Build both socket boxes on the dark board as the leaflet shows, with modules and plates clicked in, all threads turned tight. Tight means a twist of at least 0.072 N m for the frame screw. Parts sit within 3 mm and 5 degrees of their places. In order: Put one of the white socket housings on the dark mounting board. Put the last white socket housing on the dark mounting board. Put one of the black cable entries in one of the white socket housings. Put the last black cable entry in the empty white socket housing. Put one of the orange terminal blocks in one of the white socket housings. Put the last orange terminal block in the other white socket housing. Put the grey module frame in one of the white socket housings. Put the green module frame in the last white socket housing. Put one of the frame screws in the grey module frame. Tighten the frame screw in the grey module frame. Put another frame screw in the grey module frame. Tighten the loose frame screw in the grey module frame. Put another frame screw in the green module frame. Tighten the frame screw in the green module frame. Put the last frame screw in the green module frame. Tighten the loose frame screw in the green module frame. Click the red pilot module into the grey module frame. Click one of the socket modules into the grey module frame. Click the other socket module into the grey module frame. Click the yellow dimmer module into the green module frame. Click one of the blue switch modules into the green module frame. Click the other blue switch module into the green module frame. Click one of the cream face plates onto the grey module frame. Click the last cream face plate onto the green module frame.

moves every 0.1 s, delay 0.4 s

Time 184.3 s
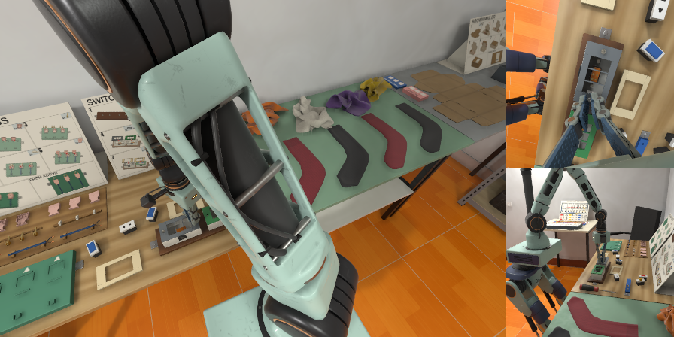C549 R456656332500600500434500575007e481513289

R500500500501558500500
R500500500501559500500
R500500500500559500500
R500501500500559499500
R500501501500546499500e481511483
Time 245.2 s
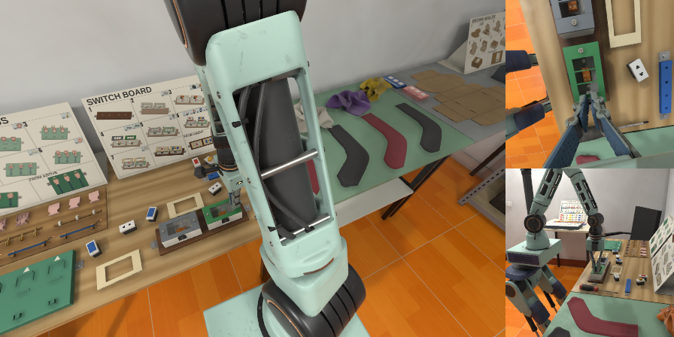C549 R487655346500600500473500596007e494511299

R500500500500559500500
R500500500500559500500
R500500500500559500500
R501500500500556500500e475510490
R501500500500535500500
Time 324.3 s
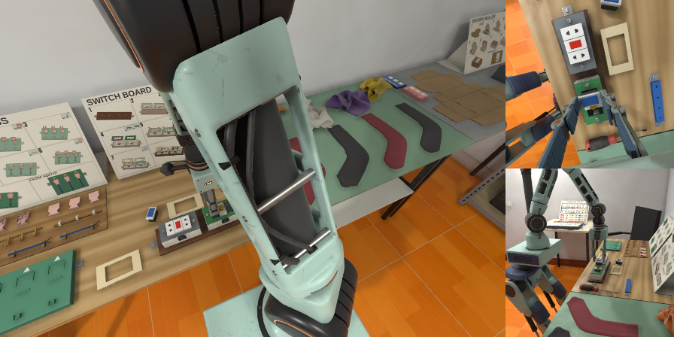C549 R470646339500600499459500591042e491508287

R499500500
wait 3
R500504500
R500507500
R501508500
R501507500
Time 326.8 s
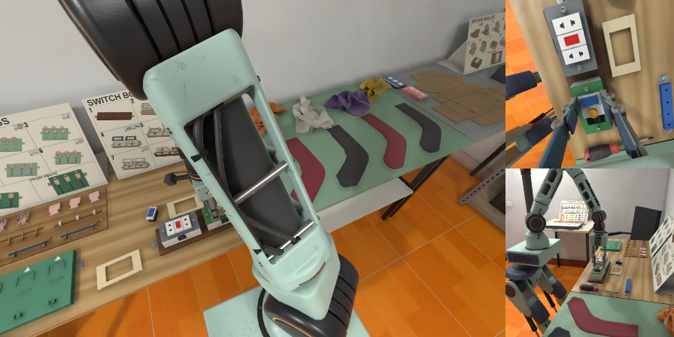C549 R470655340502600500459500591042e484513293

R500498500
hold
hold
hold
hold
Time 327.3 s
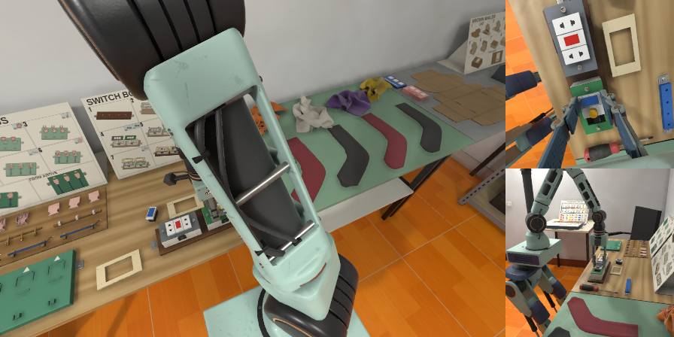C549 R470654339502600500459501591042e485512291

hold
R501499500
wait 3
R501502500499500502500
R501503501498500504510
R501502501498500504509
hold
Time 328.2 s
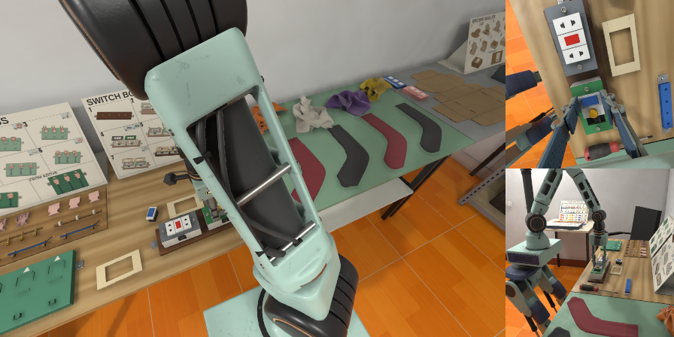C549 R471654339502600500459500591042e485512291

hold
hold
hold
R500498500
R500490500
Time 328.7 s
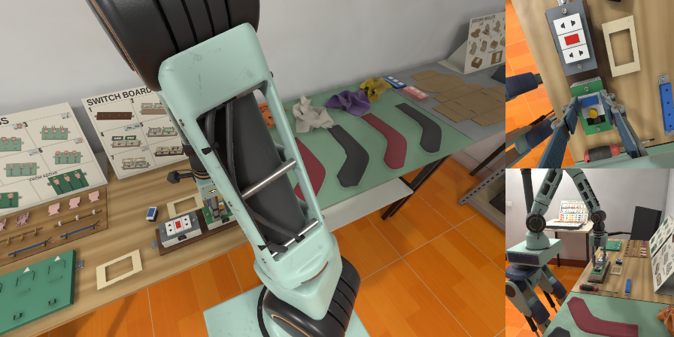C549 R471655339498600499459501591043e487512293

R499483500
R494483500500502500500
R484488501500504499504e495499489
R468493502500507499500e482505492
R454497502500510499500
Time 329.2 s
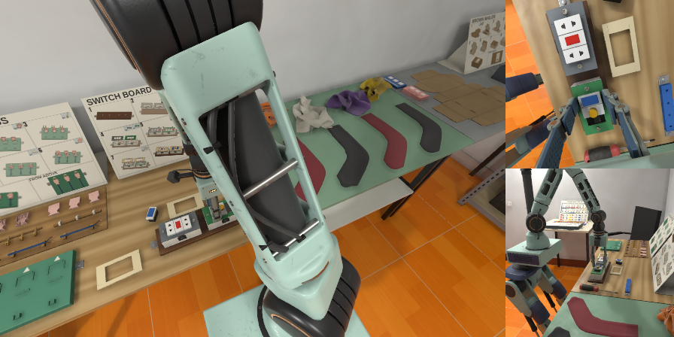C549 R471652339497600498459500591052e490510291

R446499503500512499500
R443500504500513499500
R442500504501513500500
R443503503501512500500
R447511503500512500500
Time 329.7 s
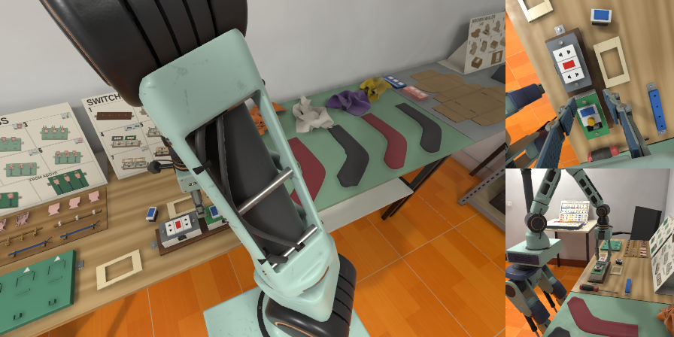C549 R458647340498600499469501595056e483512288

R453520503500511500500
R470524502501506501500
R487523501501502501500
R497514501
hold
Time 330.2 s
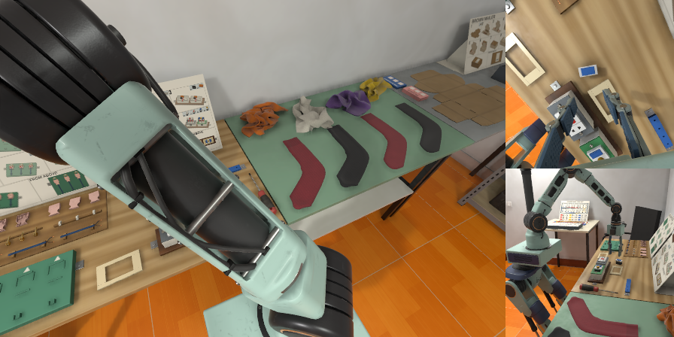C549 R428649342501600499492501600056e465523286

R501500499500500501500
hold
hold
hold
R500508501500501500500
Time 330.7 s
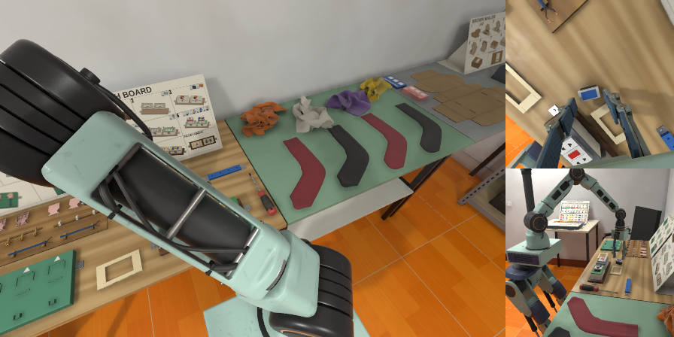C549 R419658343501600500498500600056e457531288

R500515502
R500513502
hold
hold
R500500499500500500460
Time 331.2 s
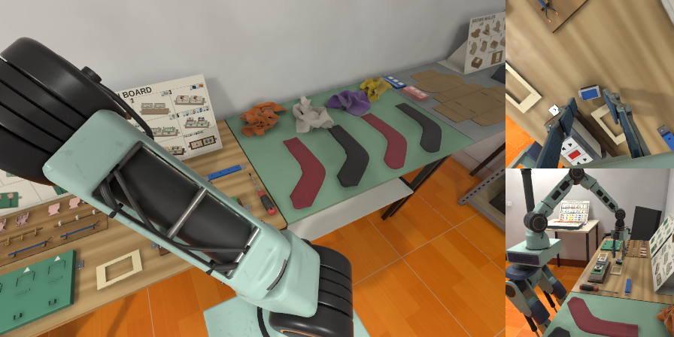C549 R419659343500600500499500600056e457531288

R500500499500500500460
R500500500500500500460
R500500500500500500460
R500500500500500500490
R500500500500500500490
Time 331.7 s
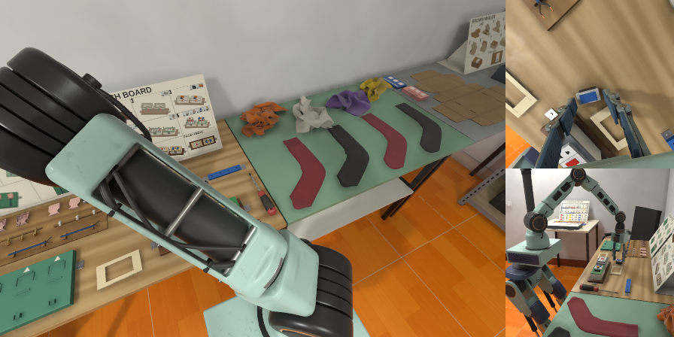C549 R420663343500600500499500600055e456533289

R500500500500500500490
hold
hold
hold
hold
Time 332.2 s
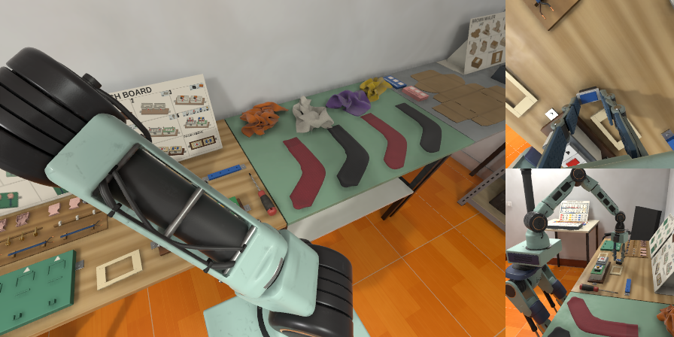C549 R420663343500600500499500600042e456533289

R500489500
R502476500
R507461501500499500500
R515452501500497500500
R528456501500495500500
R542466501500493499500
R552481502499490499500
R557493502499489499500
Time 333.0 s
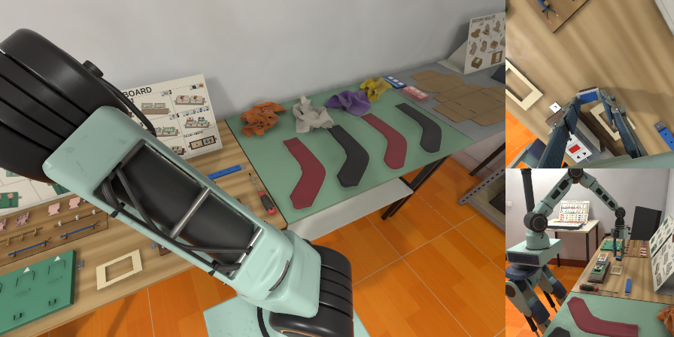C549 R421653343500600500499500600042e460528287

R559500502500489499500
R558500502500489499500
R558500502500490499500
R557501502500490499500
R554502502500490499500
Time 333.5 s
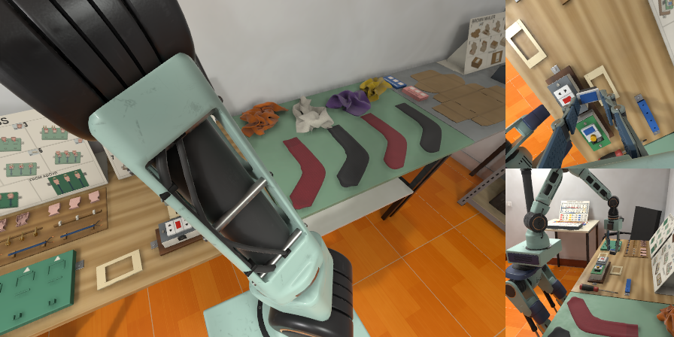C549 R443638344499600500484500599042e479513284

R547504501500491499500
R532509501500494499500
R516514501
R505518501
R501519500
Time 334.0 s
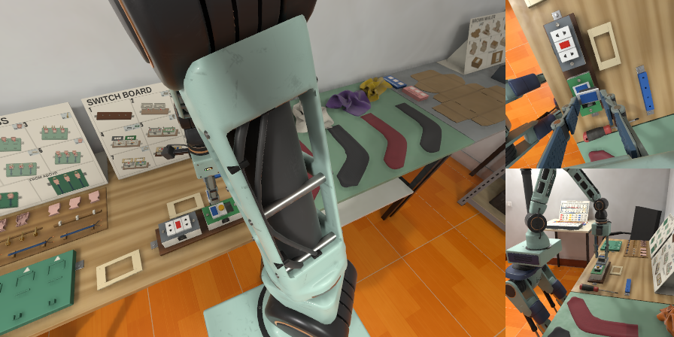C549 R474638344499600500465500594042e495506285

R500513500
R500504500500500500500
hold
hold
R499504500
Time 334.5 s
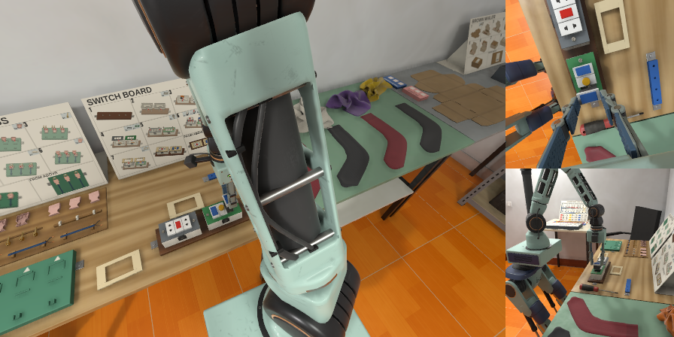C549 R484646345500600500460500591042e494508290

R499508501
R500509501
R500507500
hold
hold
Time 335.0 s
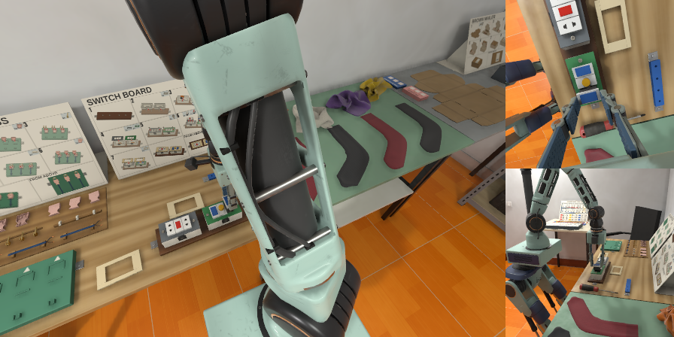C549 R483648345500600500460500591042e493509291

hold
R500506501499500502500
R500512501498500503500
R500514501499500503500
R500512499
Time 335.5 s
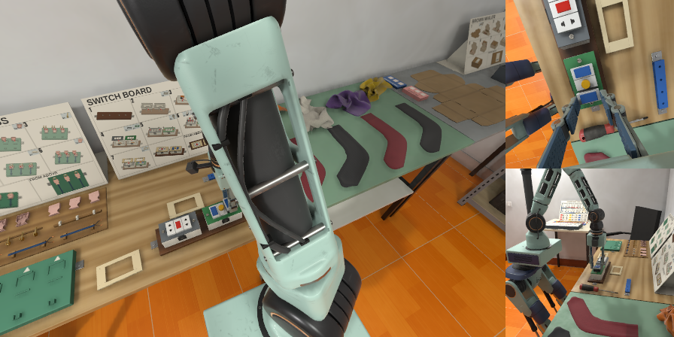C549 R483651345501600500460500591042e492510293

R500510499
R500511499
R500512499
R500511499
R500507499
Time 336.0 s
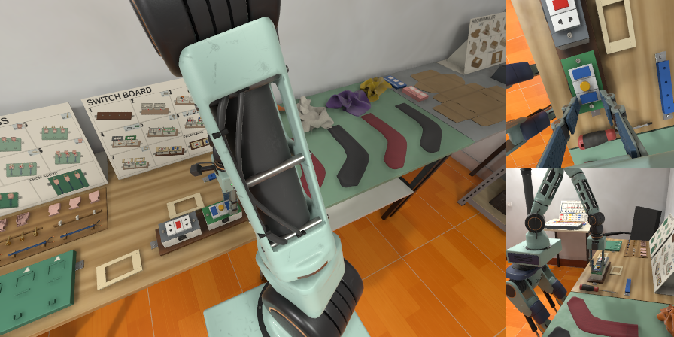C549 R483655345497600498460500591042e491512298

R500502499
R500500499
R500498499
R500497500
hold
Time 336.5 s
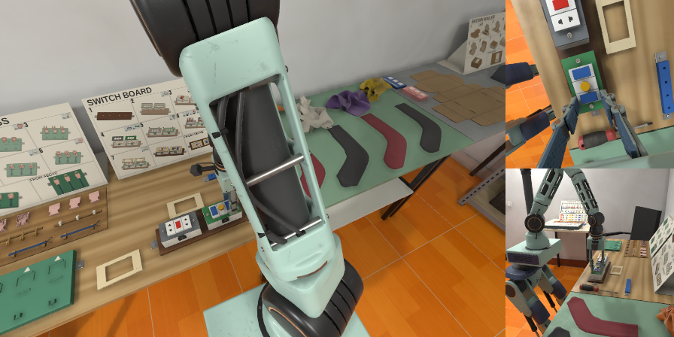C549 R483655345497600499460500591042e491512298

hold
hold
R500502500499499502500
R500504500498499503510
R500503500499500503509
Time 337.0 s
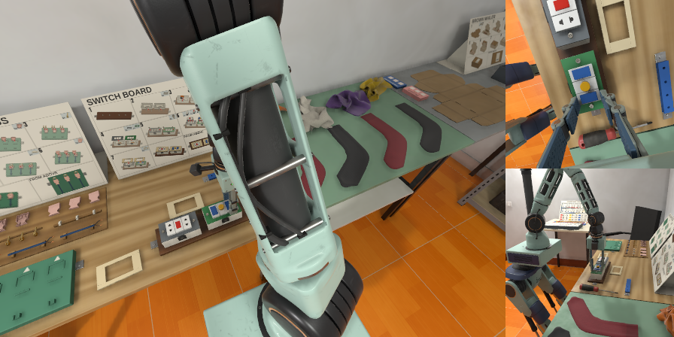C549 R483654345497600498460500591042e492511297

R500503500
hold
R500500500
R500492500
R499483499
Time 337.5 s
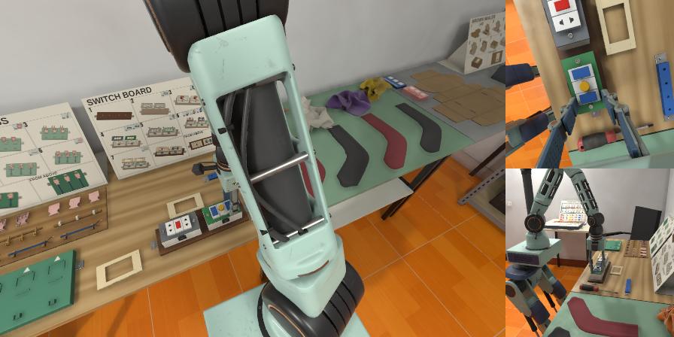C549 R483655345494600497459500591051e493512299

R493482495
R484488491500500499527
R469494482
R456497475500499499500
R449499471e482502479
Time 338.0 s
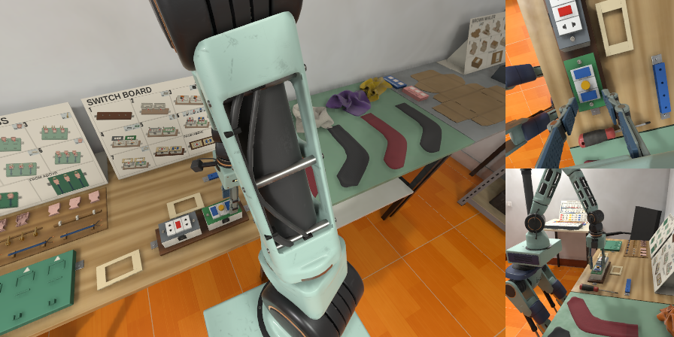C549 R483650345493600497459500591052e495510296

R448500471501499499500e480503480
R448500470501499499500e480504482
R447500470500499499500
R448500470500499499500
R448500470
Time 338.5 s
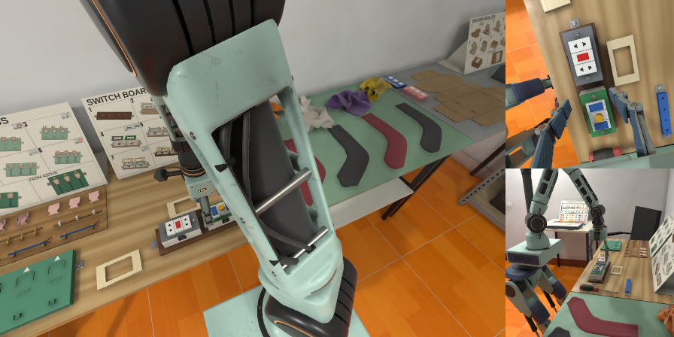C549 R463648333496600498458500591079e490508287

R449500470500499500500
R448500470500499499500
R448503470
R450509471501499500500
R457523476501499500500
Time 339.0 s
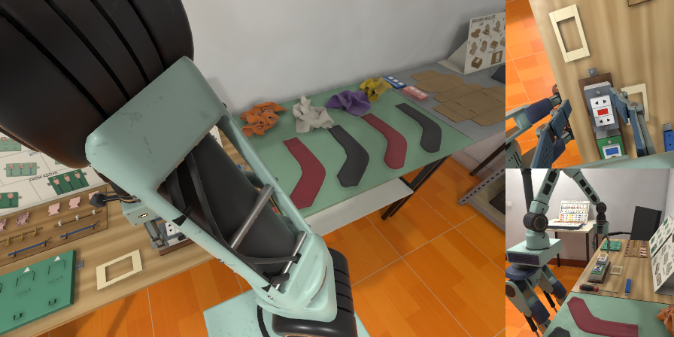C549 R434648317498600499457500590079e478512277

R466536481
R481538490
R494529496
R499516500
hold
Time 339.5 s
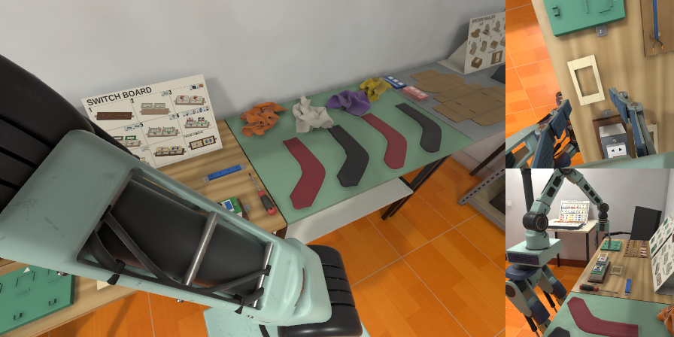C549 R408655303501600500456500590079e463522269

hold
hold
R501505501
R501510501
R501509501
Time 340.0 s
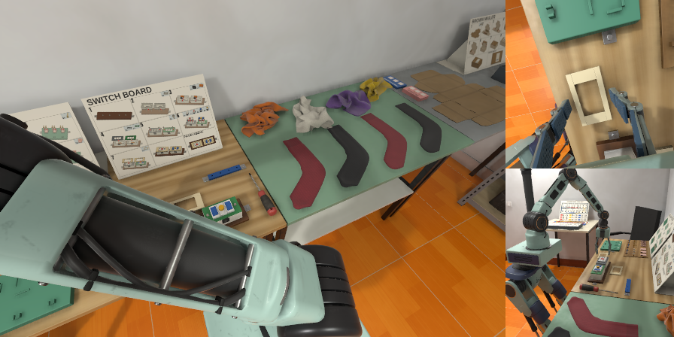C549 R405665301500600500456500590079e455530269

R500503500500500500460
R500500499500500500460
R500499499500500500460
R500500500500500500460
R500500500500500500490
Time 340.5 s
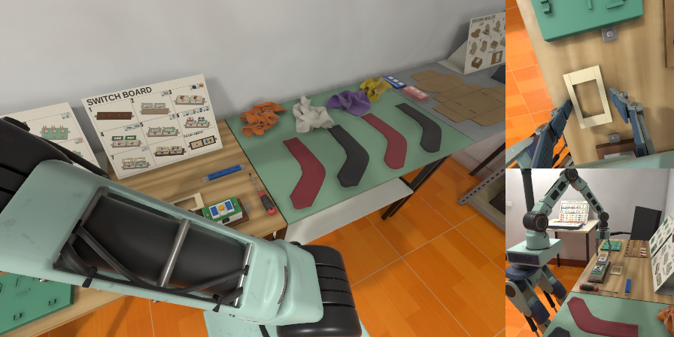C549 R405668301500600500456500590079e454531270

R499500500500500500490
R500498500500500500490
R501487501
R503473502
R512460509
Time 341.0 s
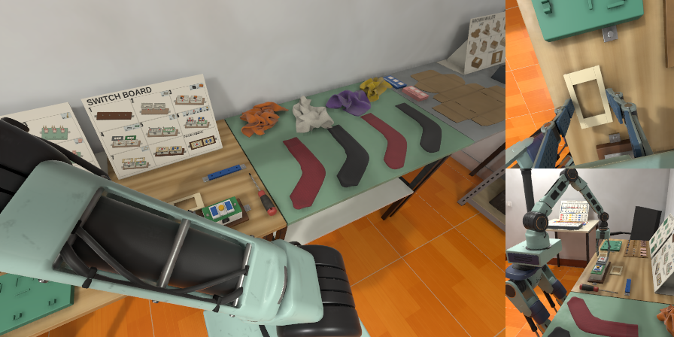C549 R405668301500600500456500590066e453531270

R524455517500501499500
R538466525
R547483531500502499500
R552495536
R553499536500502499500
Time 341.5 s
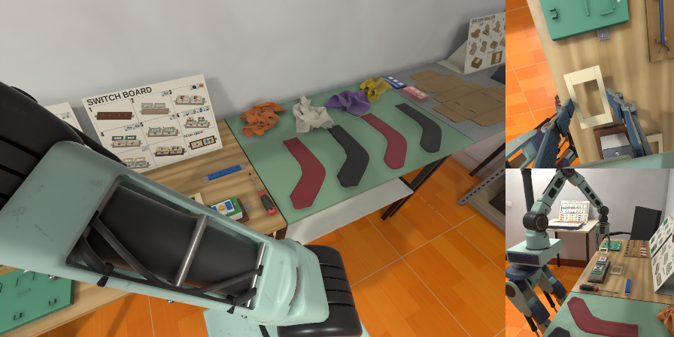C549 R409655304500600500456499590066e460525269

R550502534500502499500
R543504530500502500500
R529508519
R513511509
R504509502
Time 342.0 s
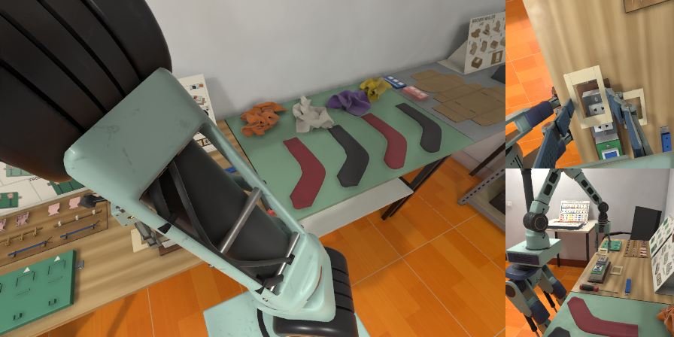C549 R435648321500600500459500591066e475514276

hold
R500500500
hold
hold
R500502500
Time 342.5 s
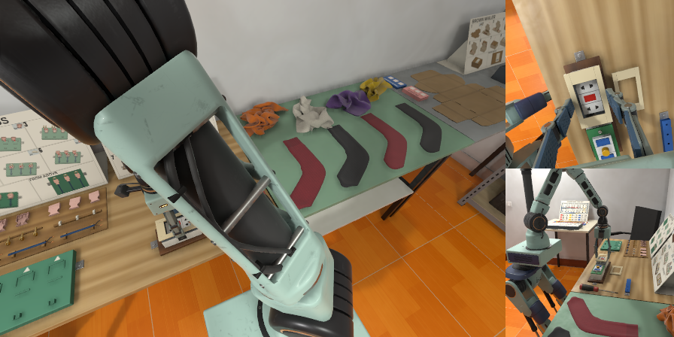C549 R445652328500600500460500592066e478513282

R500504501500501500500
R500505501
R500506500
hold
hold
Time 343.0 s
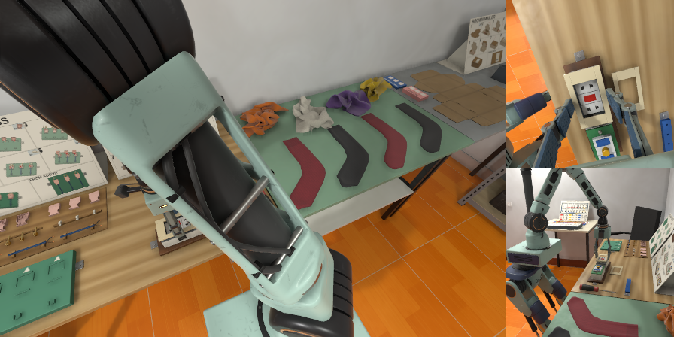C549 R445652328500600500460500592066e477514283

hold
R500505500
R500510500
R500510500
R500512500
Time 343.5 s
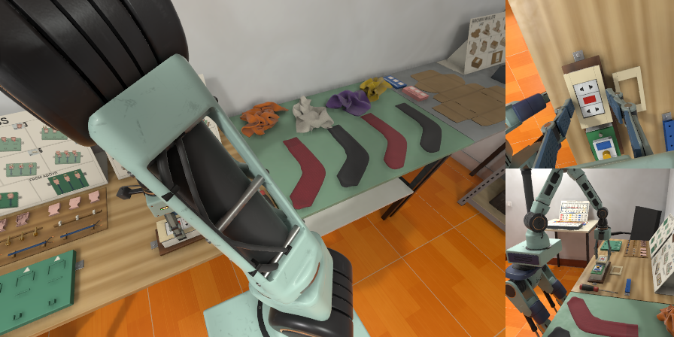C549 R445654328500600500461500592066e476515283

hold
R500513500
hold
hold
R500507500
